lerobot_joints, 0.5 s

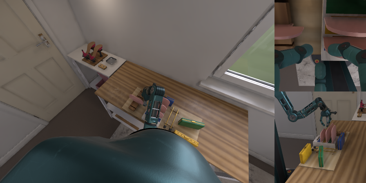R joints -12 13 109 26 -92 144, 462 132 924, -1 -1 -100, -55 -84 1, 29, tips 0 -22 153, 20 11 152, -20 11 152. Torso joints 732. Base. Camera 93 33 1620, 50 26 -83, 45 -89 0
{"j1.pos": -12.3, "j2.pos": 13.4, "j3.pos": 108.5, "j4.pos": 26.3, "j5.pos": -91.6, "j6.pos": 143.6, "grip.pos": 19, "thumb_x.pos": 0.0, "thumb_y.pos": -22.1, "thumb_z.pos": 152.6, "index_x.pos": 19.7, "index_y.pos": 11.4, "index_z.pos": 152.1, "middle_x.pos": -19.9, "middle_y.pos": 11.5, "middle_z.pos": 152.2, "t1.pos": 731.8, "forward.pos": 0.0, "left.pos": 0.0, "turn_left.pos": 0.0}

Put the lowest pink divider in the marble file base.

{"j1.pos": -25.0, "j2.pos": 20.5, "j3.pos": 94.1, "j4.pos": 19.5, "j5.pos": -79.4, "j6.pos": 152.0, "grip.pos": 19, "thumb_x.pos": 0.0, "thumb_y.pos": -22.1, "thumb_z.pos": 152.6, "index_x.pos": 19.4, "index_y.pos": 11.6, "index_z.pos": 152.1, "middle_x.pos": -19.4, "middle_y.pos": 11.6, "middle_z.pos": 152.1, "t1.pos": 731.8, "forward.pos": -0.1, "left.pos": 0.0, "turn_left.pos": 0.0}
